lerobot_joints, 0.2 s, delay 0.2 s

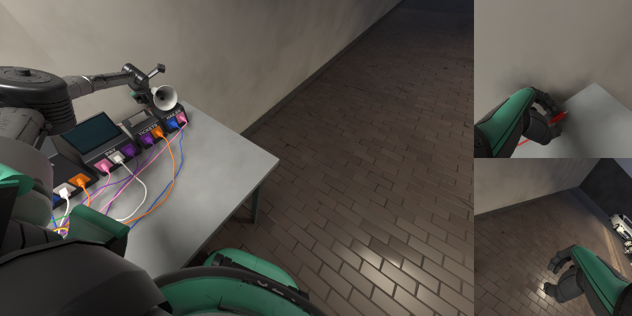R joints 102 79 -40 111 -97 113 -140, 393 -386 415, 1 1 -100, 96 -27 0, 24, tips 15 27 124, 24 66 125, 6 66 125, -10 40 66, -21 39 59. L joints 96 57 -117 45 71 -45 74, 595 657 15, 11 1 -99, -40 -92 -5, 24, tips 15 -28 124, 23 -67 125, 6 -67 125, -10 -40 66, -22 -39 59. Torso joints 231. Base. Head 21 46. Camera 133 28 453, 54 25 -80, 36 -93 -5
{"right_j1.pos": 102.1, "right_j2.pos": 78.9, "right_j3.pos": -40.2, "right_j4.pos": 111.4, "right_j5.pos": -97.2, "right_j6.pos": 113.2, "right_j7.pos": -140.0, "right_grip.pos": 25, "right_thumb_x.pos": 15.2, "right_thumb_y.pos": 27.2, "right_thumb_z.pos": 124.3, "right_index_x.pos": 23.7, "right_index_y.pos": 65.5, "right_index_z.pos": 124.9, "right_middle_x.pos": 6.3, "right_middle_y.pos": 66.3, "right_middle_z.pos": 125.1, "right_ring_x.pos": -9.8, "right_ring_y.pos": 40.2, "right_ring_z.pos": 66.0, "right_little_x.pos": -21.3, "right_little_y.pos": 39.1, "right_little_z.pos": 59.4, "left_j1.pos": 95.9, "left_j2.pos": 57.4, "left_j3.pos": -117.0, "left_j4.pos": 44.6, "left_j5.pos": 71.5, "left_j6.pos": -45.0, "left_j7.pos": 74.3, "left_grip.pos": 25, "left_thumb_x.pos": 14.7, "left_thumb_y.pos": -28.1, "left_thumb_z.pos": 124.0, "left_index_x.pos": 23.4, "left_index_y.pos": -67.0, "left_index_z.pos": 125.1, "left_middle_x.pos": 6.0, "left_middle_y.pos": -66.6, "left_middle_z.pos": 125.2, "left_ring_x.pos": -9.7, "left_ring_y.pos": -40.5, "left_ring_z.pos": 65.7, "left_little_x.pos": -21.5, "left_little_y.pos": -39.3, "left_little_z.pos": 59.3, "t1.pos": 230.6, "forward.pos": 0.0, "left.pos": 0.0, "turn_left.pos": 0.0, "pan.pos": 21.2, "tilt.pos": 45.9}

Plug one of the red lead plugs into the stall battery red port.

{"right_j1.pos": 102.3, "right_j2.pos": 78.4, "right_j3.pos": -40.2, "right_j4.pos": 111.2, "right_j5.pos": -97.4, "right_j6.pos": 113.5, "right_j7.pos": -139.8, "right_grip.pos": 25, "right_thumb_x.pos": 15.2, "right_thumb_y.pos": 26.8, "right_thumb_z.pos": 124.0, "right_index_x.pos": 23.8, "right_index_y.pos": 65.9, "right_index_z.pos": 124.7, "right_middle_x.pos": 6.3, "right_middle_y.pos": 67.0, "right_middle_z.pos": 124.8, "right_ring_x.pos": -9.8, "right_ring_y.pos": 39.9, "right_ring_z.pos": 65.6, "right_little_x.pos": -21.0, "right_little_y.pos": 39.1, "right_little_z.pos": 59.3, "left_j1.pos": 95.0, "left_j2.pos": 56.8, "left_j3.pos": -116.9, "left_j4.pos": 43.5, "left_j5.pos": 71.9, "left_j6.pos": -44.4, "left_j7.pos": 74.0, "left_grip.pos": 16, "left_thumb_x.pos": 14.8, "left_thumb_y.pos": -31.9, "left_thumb_z.pos": 124.2, "left_index_x.pos": 23.4, "left_index_y.pos": -63.0, "left_index_z.pos": 125.1, "left_middle_x.pos": 6.0, "left_middle_y.pos": -61.6, "left_middle_z.pos": 125.2, "left_ring_x.pos": -9.7, "left_ring_y.pos": -40.2, "left_ring_z.pos": 65.9, "left_little_x.pos": -21.1, "left_little_y.pos": -39.0, "left_little_z.pos": 59.4, "t1.pos": 230.3, "forward.pos": 0.2, "left.pos": 0.0, "turn_left.pos": 0.0, "pan.pos": 21.2, "tilt.pos": 45.9}
